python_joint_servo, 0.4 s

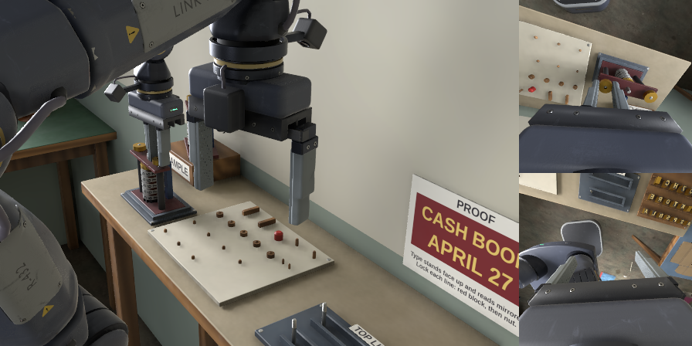R joints -5 -24 1 103 -20 102 3, 232 -306 300, 0 0 -100, 0 -100 0, 110. L joints 7 40 29 77 -38 78 -159, 541 166 116, 0 0 -100, 14 99 0, 23. Torso joints 489. Camera -198 -657 567, 72 56 -41, 62 -79 0
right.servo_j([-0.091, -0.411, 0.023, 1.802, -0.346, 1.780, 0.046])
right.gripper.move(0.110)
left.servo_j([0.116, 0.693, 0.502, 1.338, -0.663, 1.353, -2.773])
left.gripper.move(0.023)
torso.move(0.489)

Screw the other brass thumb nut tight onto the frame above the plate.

left.servo_j([0.115, 0.693, 0.502, 1.338, -0.663, 1.354, -2.772])
left.gripper.move(0.034)
